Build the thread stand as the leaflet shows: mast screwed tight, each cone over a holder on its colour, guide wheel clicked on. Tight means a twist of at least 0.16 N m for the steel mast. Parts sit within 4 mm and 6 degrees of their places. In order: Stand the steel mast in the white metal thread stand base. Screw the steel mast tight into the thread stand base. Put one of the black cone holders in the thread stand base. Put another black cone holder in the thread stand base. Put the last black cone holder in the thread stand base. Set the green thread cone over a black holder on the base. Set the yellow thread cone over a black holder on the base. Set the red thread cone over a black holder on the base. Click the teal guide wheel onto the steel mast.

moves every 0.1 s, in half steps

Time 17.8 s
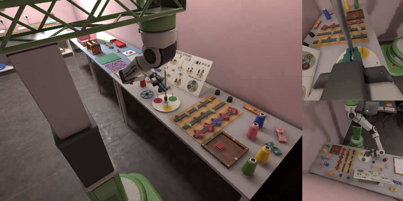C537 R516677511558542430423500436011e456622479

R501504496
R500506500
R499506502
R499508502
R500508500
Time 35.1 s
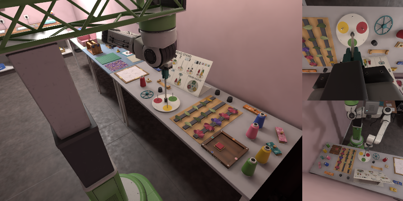C537 R515651512500600500423500564016e440565490

R500500500500392500500e497512497
R501500498500388500500
R501498498500388500500
R498498499500388500500
R498500499500388500500e497518495
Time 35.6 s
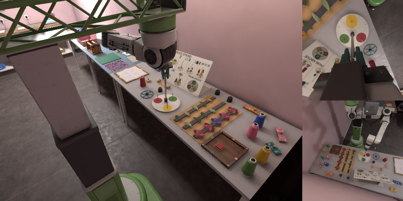C537 R515651512500600500405500470021e439570489

R500500500500388500500
R500500500500388500500
R500500500500388500500e498518496
R500500500499388502500
R500500500499388502500
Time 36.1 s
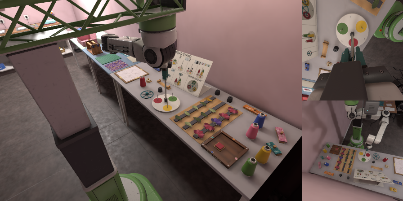C537 R515651512500600500476500403021e438575488

R500500500500388500500
R500498500500388500500
R501500498500388500500e498524493
R500500500500388500500
R500498500500388500500
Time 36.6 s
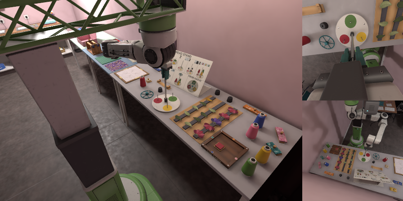C537 R515651512500600500562500421021e437582485

R498500499500388500500e502530491
R501500498500390500500
R501500498500390500500
R500500500499388502500e504530493
R500500500499388502500
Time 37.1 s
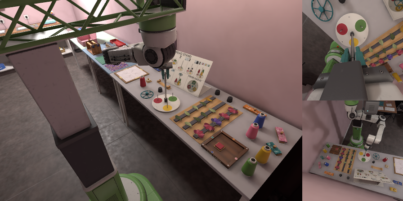C537 R515651512500600500598500521021e437591483

R500500500500388500500
R500498500500388500500e505536488
R500498500500388500500
R500500500500388500500
R501500498500388500500e510540488
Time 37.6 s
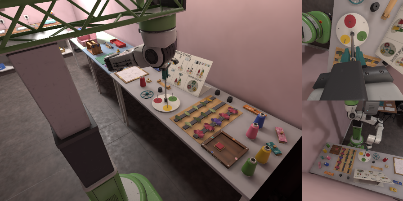C537 R515651512500600500534500594021e439601479

R500500500500396503500
R500500500500434500500
R500500500500474500500
hold
hold
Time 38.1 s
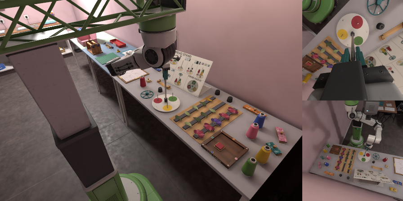C537 R515651512500600500484500599021e441606478

R500500500500504500479
R498500499500506500500
R500500500500506500500
R501498498500514500500
R501498498500550500500e493476508
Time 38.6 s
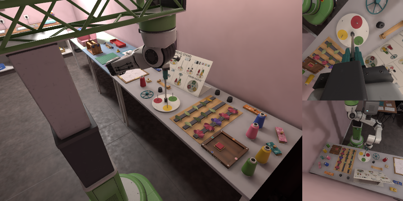C537 R515651512500600500488500599016e441606478

R500500500500588500500
R498500499500608500500
R498500499500612500500e490456515
R500500500500612500500
R500500500500612500500
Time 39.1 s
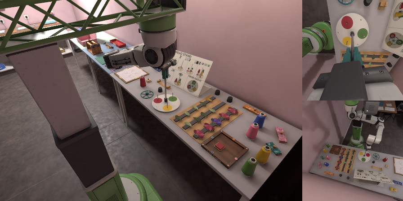C537 R515651512500600500573500569011e438595481

R500500500500612500500e497462513
R498500499500612500500
R498500499500610500500
R500500500500610500500e498464511
R500500500500612500500
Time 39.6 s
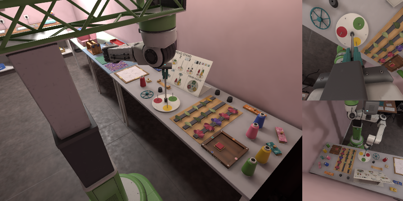C537 R515651512500600500597500475011e437586484

R501500498500612500500
R501500498500612500500e499468510
R498500499501612498500
R498500499501612498500
R500500500500612500500
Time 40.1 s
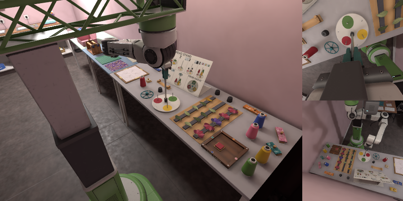C537 R515651512500600500530500405011e438578487

R500500500500612500500e503472508
R500500497500610500500
R500500497500610500500
R500500500500612500500
R500500500500612500500e506476508
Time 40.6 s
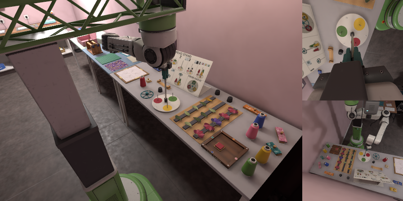C537 R515651512500600500443500418011e438572488

R498500499500612500500
R500500497500612500500
R498500499500612500500e506478505
R498500499500612500500
R498500499500612500500
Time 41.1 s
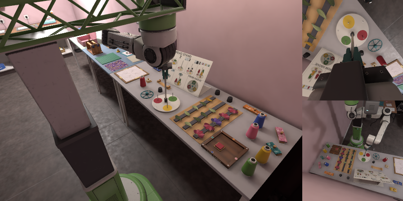C537 R515651512500600500401500515011e440566490

R498500499500612500500
R500500497500604500500
R500500497500566500500
R498500499500526500500
hold
